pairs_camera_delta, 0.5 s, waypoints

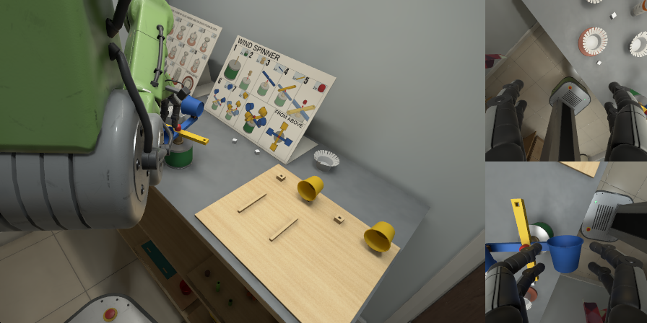R -210 -80 700, -12 76 64, -40 55 -73, 73, tips 19 -45 146, 18 44 147, -18 45 146, -18 -44 147. L -464 -276 773, -12 77 63, 99 4 14, 126, tips 18 74 147, 18 -74 147, -18 -74 147, -18 74 147. Base. Camera 568, 12 -76 -63

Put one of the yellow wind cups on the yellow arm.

R: position x=+78 y=-21 z=-26 rotation rx=-2.6 ry=+14.6 rz=+11.9 grip=+1 index index_x=+0 index_y=+0 index_z=+0 middle middle_x=+0 middle_y=+0 middle_z=+0 ring ring_x=+0 ring_y=+0 ring_z=+0 | L: position x=+0 y=+0 z=+0 rotation rx=+0.0 ry=+0.0 rz=+0.0 | base forward=+0 left=+0 turn_left=+0.0
